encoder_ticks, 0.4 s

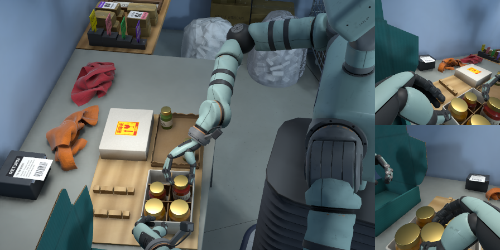R joints 78 21 -85 100 36 -43 131, 386 202 124, -27 68 -69, 93 36 -1, 33, tips 13 15 104, 18 60 105, 4 62 105. L joints -9 52 27 112 123 -80 38, 378 372 179, -1 -77 -64, -100 1 1, 14, tips 13 -26 105, 18 -53 105, 4 -53 106. Torso joints 261. Base. Camera 128 831 1037, 25 -65 -72, -94 -35 -1
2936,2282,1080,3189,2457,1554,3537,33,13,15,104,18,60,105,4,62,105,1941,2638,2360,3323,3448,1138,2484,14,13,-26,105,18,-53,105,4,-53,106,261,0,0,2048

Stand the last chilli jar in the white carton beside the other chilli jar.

2884,2263,1072,3149,2405,1582,3516,19,13,19,104,18,58,105,4,60,105,1941,2637,2360,3323,3448,1138,2483,15,13,-26,105,18,-53,105,4,-53,106,262,0,0,2048
